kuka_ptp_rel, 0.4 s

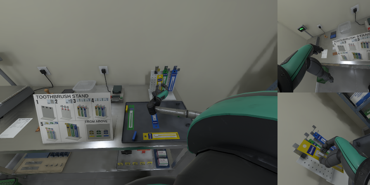R joints 18 54 -47 92 139 93 17, 495 -494 187, 90 -43 4, -44 -90 7, 21, tips 14 28 124, 24 64 125, 7 64 126, -10 43 55, -22 42 51. L joints 78 58 -34 107 69 -107 34, 459 292 485, 0 1 -100, -100 0 0, 96, tips 15 12 123, 21 -106 124, 4 -106 125, -13 -107 122, -28 -104 102. Torso joints 431. Base. Head -31 39. Camera 75 -45 602, 66 -41 -63, -52 -85 0

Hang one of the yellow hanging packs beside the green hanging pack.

R: PTP_REL {A1 5.99, A2 -5.20, A3 -0.54, A4 -8.07, A5 1.24, A6 -1.63, A7 0.50}
R: GRIP(6.7)
L: PTP_REL {A1 -0.01, A2 0.04, A3 0.03, A4 0.11, A5 0.04, A6 -0.03, A7 0.06}
